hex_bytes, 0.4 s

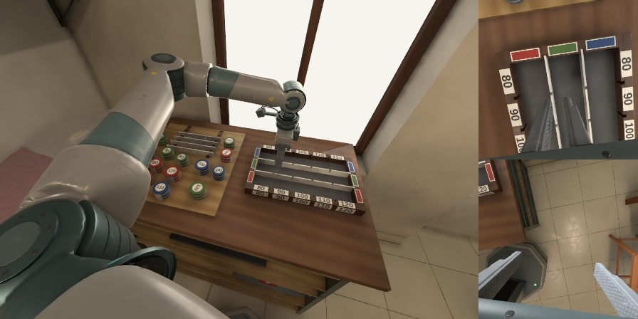R 517 290 67, 0 100 0, 82 0 -57, 128. L 146 490 494, 1 100 0, 24 0 97, 20. Base. Head 35 43. Camera 574, 0 69 72, 100 0 0

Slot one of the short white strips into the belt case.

7FE7FB7FE800800800000CC189A805800800800D79800800800800800
